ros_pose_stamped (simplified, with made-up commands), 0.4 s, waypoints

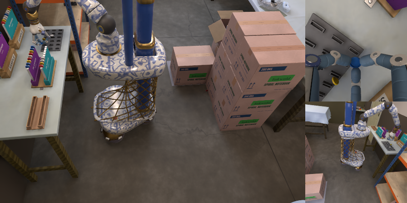R 522 -166 818, 2 16 -99, 99 14 4, 18, tips 0 -18 132, 14 8 132, -14 8 131. Base. Camera -21 1178 1915, -12 -58 -80, -99 12 6
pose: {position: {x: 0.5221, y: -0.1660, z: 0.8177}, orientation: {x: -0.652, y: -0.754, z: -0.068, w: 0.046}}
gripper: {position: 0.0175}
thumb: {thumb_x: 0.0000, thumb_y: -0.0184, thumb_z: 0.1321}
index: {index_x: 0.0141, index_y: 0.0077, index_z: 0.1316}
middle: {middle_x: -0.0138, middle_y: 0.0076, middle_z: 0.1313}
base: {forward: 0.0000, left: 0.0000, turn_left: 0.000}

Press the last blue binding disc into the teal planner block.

pose: {position: {x: 0.5051, y: -0.1406, z: 0.8186}, orientation: {x: -0.556, y: -0.805, z: -0.179, w: 0.110}}
gripper: {position: 0.0025}
thumb: {thumb_x: 0.0000, thumb_y: -0.0160, thumb_z: 0.1308}
index: {index_x: 0.0111, index_y: 0.0050, index_z: 0.1297}
middle: {middle_x: -0.0117, middle_y: 0.0059, middle_z: 0.1296}
